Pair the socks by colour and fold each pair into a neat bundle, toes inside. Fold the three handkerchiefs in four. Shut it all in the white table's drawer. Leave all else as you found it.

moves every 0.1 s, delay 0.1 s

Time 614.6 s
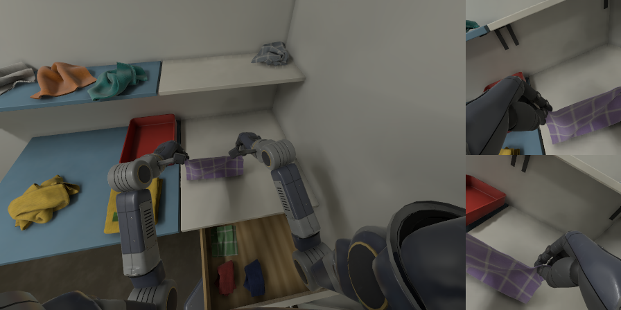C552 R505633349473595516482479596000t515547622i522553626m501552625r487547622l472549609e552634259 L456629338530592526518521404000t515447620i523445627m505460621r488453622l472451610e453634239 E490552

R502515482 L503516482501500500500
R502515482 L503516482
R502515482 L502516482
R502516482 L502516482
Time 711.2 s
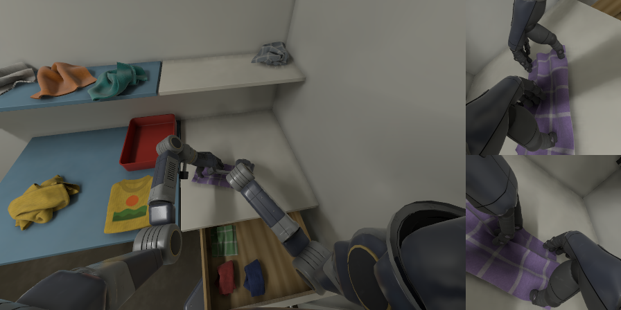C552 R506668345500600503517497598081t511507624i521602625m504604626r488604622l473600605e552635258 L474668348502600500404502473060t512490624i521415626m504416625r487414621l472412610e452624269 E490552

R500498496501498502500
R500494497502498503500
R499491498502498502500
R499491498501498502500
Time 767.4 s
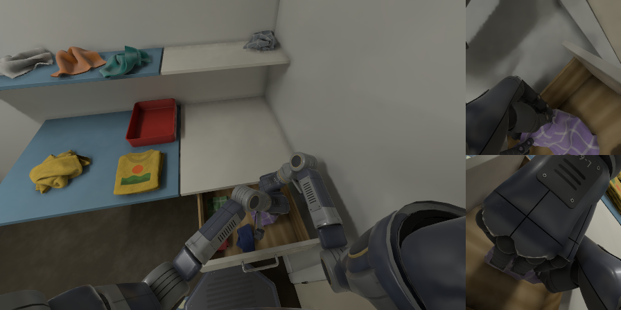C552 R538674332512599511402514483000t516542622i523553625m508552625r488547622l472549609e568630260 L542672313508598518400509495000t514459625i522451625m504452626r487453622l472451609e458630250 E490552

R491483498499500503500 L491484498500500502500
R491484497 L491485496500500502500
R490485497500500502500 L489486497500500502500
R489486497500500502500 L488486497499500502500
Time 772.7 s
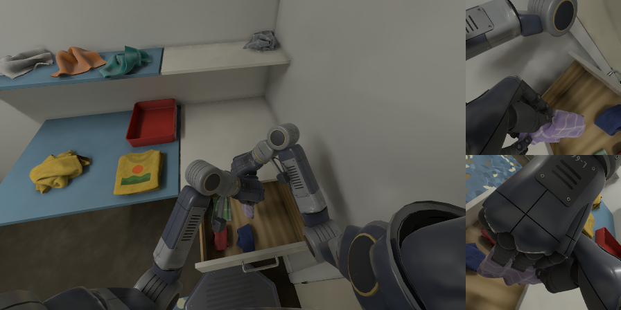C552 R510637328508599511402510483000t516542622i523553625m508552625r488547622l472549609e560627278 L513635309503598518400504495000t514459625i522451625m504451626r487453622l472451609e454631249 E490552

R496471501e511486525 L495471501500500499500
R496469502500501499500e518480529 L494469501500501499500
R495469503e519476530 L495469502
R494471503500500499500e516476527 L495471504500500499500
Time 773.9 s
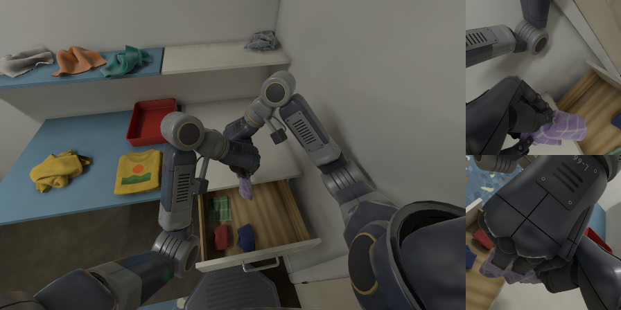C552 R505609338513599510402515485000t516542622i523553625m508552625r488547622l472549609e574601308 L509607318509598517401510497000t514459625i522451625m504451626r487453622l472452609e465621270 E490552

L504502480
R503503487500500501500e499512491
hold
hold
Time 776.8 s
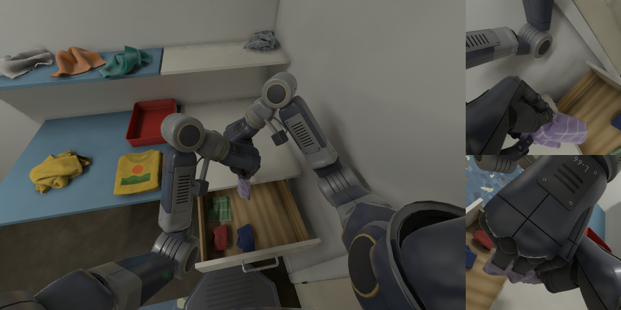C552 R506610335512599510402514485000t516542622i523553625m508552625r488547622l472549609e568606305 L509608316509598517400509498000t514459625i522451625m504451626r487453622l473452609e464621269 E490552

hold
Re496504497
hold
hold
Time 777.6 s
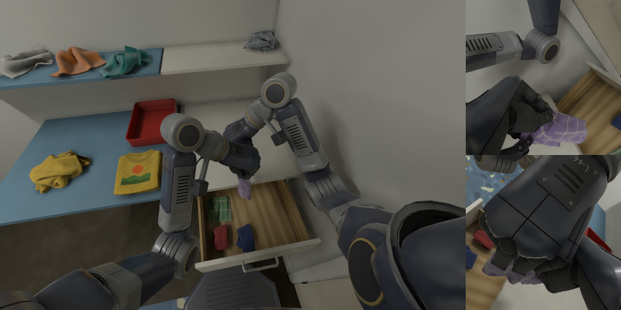C552 R506610335513599510402514485000t516542622i523553625m508552625r488547622l472549609e562610304 L509608316509598517400510497000t514459625i522451625m504451626r487453622l473452609e464621269 E490552

hold
hold
hold
hold
hold
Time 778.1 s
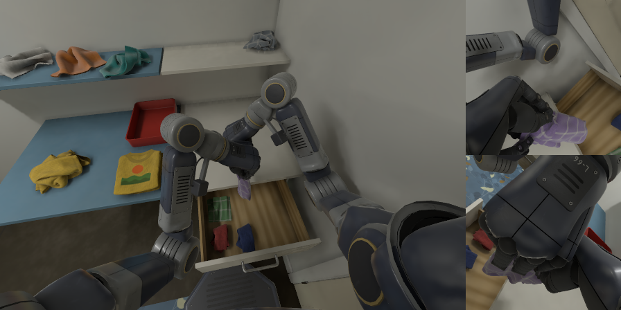C552 R506610335513599510402514485000t516542622i523553625m508552625r488547622l472549609e562610304 L509608316509598517400510497000t514459625i522451625m504451626r487453622l473452609e464621269 E490552

R499499499 L499499499
R499495499e503496498 L499495499e502494501
R499487499e503488498 L499488499e501486500
R499480498e503481499 L499480499e502479501
R499476498e502478500 L499475498e503476504
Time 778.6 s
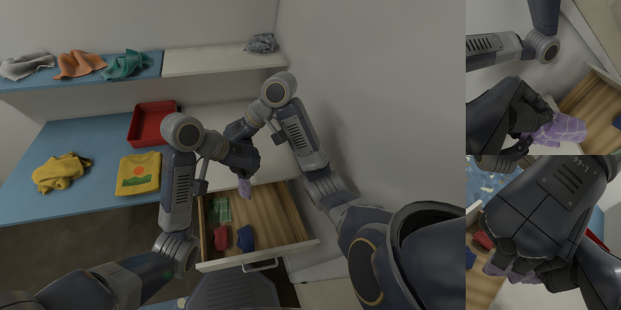C552 R503609337513599510402514484000t516542622i523553625m508552625r488547622l472549609e560609306 L507607318509598517401510496000t514459625i522451625m504451626r487453622l473452609e462621270 E490552

R499476499e502478501 L499475498e503476504
R499477499e502479500 L499478499e503477503
R499480499e503481499 L499480499e502479501
R499481498e503482498 L499481498e501480500
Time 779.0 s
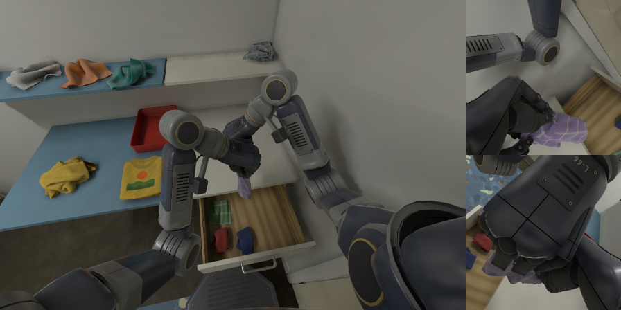C553 R506609333513599510402514485000t516542622i523553625m508552625r488547622l472549609e563611303 L510607314509598517400510497000t514459625i522451625m504451626r487453622l473452609e465622268 E490552

R499485498e503484495 L499485498e500482498
R499493499e503491494 L499493499e500488496
R499499499e503498496
Re503501498
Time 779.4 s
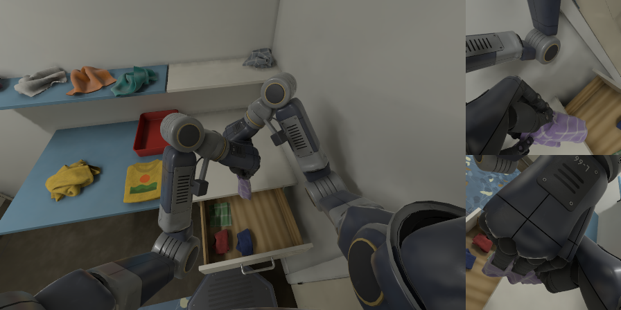C553 R504610332513599510402514484000t516542622i523553625m508552625r488547622l472549609e561611301 L508608313509598517401510496000t514459625i522451625m504451626r487453622l473452609e463622265 E490552

hold
hold
hold
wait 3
B505502500
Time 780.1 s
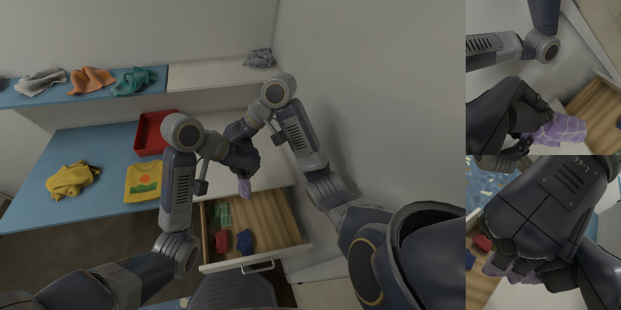C553 R504610332513599510402514484000t516542622i523553625m508552625r488547622l472549609e561611300 L508608313509598517401510497000t514459625i522451625m504451626r487453622l473452609e463622265 E490552

B515504500
B528507500
B538510501
L499501501 B545513501
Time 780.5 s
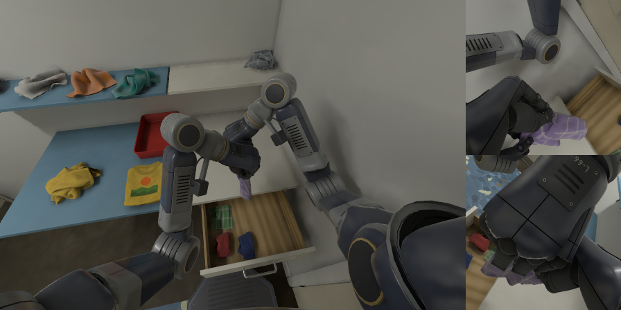C551 R504609339513599510402514485000t516542622i523553625m508552625r488547622l472549609e561609308 L508606320509598518400510498000t514459625i522451625m504451626r487453622l473452609e462620273 E490552

B547513500
B546512500
B541511501
B533509501
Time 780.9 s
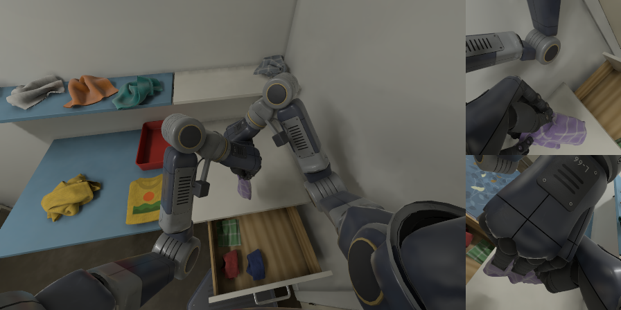C552 R503611339513599510402514485000t516542622i523553625m508552625r488547622l472549609e560611307 L507609320509598517401510497000t514459625i522451625m504451626r487453622l473452609e462623272 E490552

B522506500
B510503500
hold
hold
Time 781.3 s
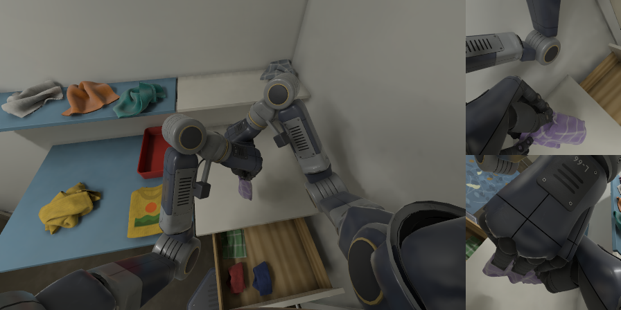C553 R507612333513599510402514485000t516542622i523553625m508552625r488547622l472549609e564612300 L511610314509598517401510497000t514459625i522451625m504451626r487453622l473452609e466623265 E490552

hold
hold
hold
hold
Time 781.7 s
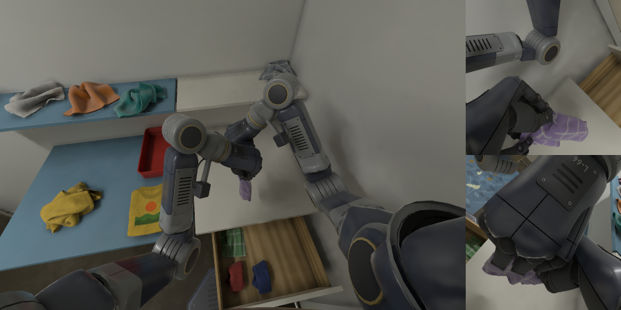C552 R506611335513599510402514486000t516542622i523553625m508552625r488547622l472549609e562612303 L509609316509598517400509498000t514459625i522451625m504451626r487453622l473452609e464623269 E490552

hold
hold
hold
hold
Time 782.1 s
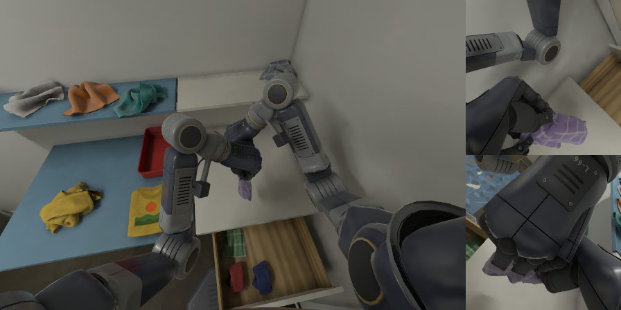C553 R506611334513599510402514486000t516542622i523553625m508552625r488547622l472549609e563612302 L510609315509598517400510498000t514459625i522451625m504451626r487453622l473452609e464623268 E490552

hold
hold
hold
hold
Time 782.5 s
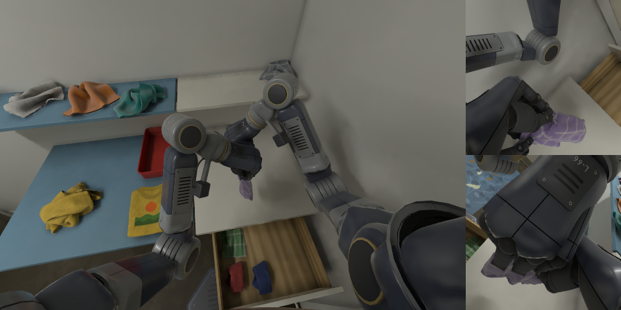C553 R506611335513599510402514486000t516542622i523553625m508552625r488547622l472549609e563612302 L509609316509598517400510498000t514459625i522451625m504451626r487453622l473452609e464623268 E490552

hold
hold
hold
hold
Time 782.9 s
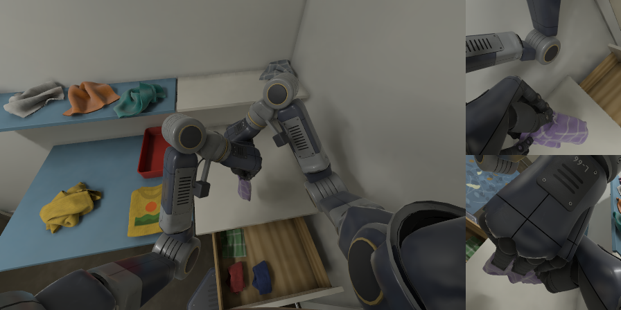C553 R506611335513599510402514486000t516542622i523553625m508552625r488547622l472549609e563612302 L509609316509598517400510498000t514459625i522451625m504451626r487453622l473452609e464623268 E490552

hold
hold
hold
hold
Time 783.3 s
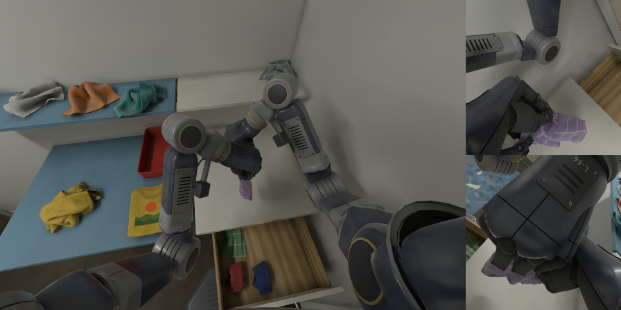C553 R506611335513599510402514486000t516542622i523553625m508552625r488547622l472549609e563612302 L509609316509598517400510498000t514459625i522451625m504451626r487453622l473452609e464623268 E490552

B500505500
B500515500
B500522500
B500519500
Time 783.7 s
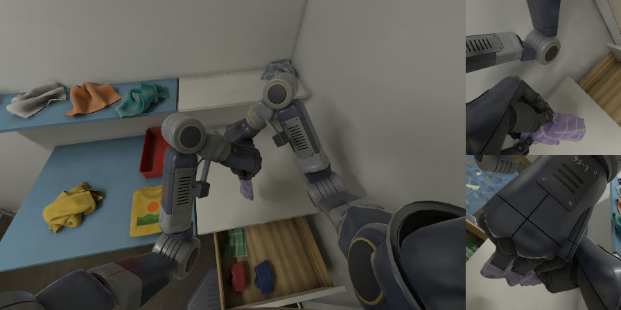C553 R506611333512599510402514484000t516542622i523553625m508552625r488547622l472549609e563611301 L510608314508598517400509497000t514459625i522451625m504451626r487453622l473452609e465622266 E490552

hold
hold
hold
hold
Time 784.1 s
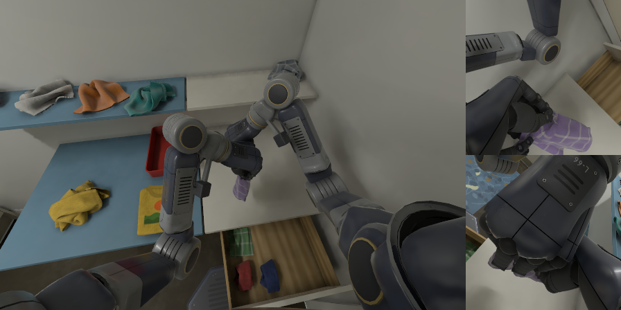C552 R507610335513599510402515484000t516542622i523553625m508552625r488547622l472549609e566611303 L511608316509598517401510497000t514459625i522451625m504451626r487453622l473452609e468622268 E490552

hold
hold
hold
hold
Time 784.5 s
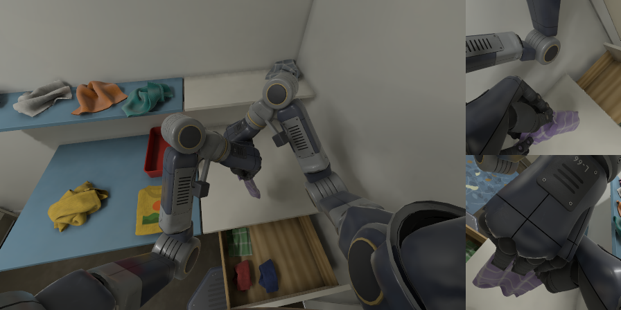C553 R504612333513599510402514486000t516542622i523553625m508552625r488547622l472549609e560612301 L507610314509598517400510498000t514459625i522451625m504451626r487453622l473452609e462624267 E490552

hold
hold
hold
hold
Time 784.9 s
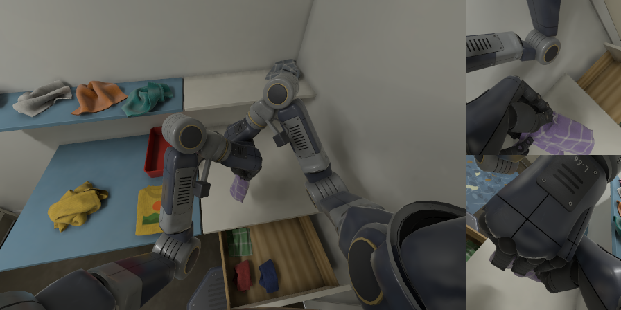C553 R504612333513599510402514486000t516542622i523553625m508552625r488547622l472549609e560612301 L507610314509598517400509498000t514459625i522451625m504451626r487453622l473452609e462624267 E490552

hold
L498500499
hold
hold
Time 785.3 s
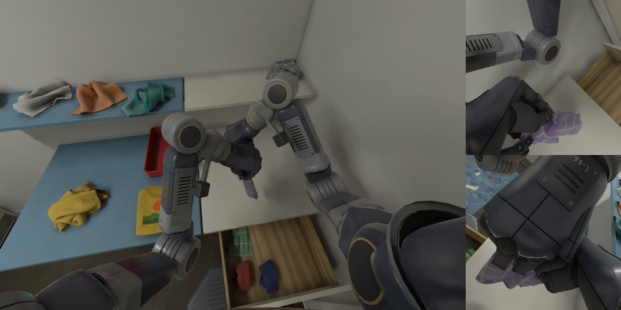C553 R504612333513599510402514486000t516542622i523553625m508552625r488547622l472549609e561612301 L507610314509598517400510498000t514459625i522451625m504451626r487453622l473452609e462624267 E490552

hold
hold
hold
hold
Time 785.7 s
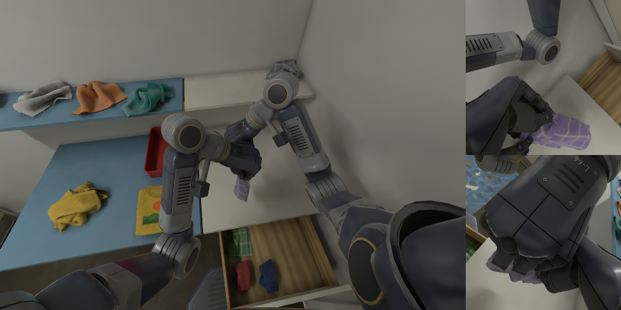C553 R504612333513599510402514486000t516542622i523553625m508552625r488547622l472549609e561612301 L507610314509598517400510498000t514459625i522451625m504451626r487453622l473452609e462624267 E490552

hold
hold
hold
hold
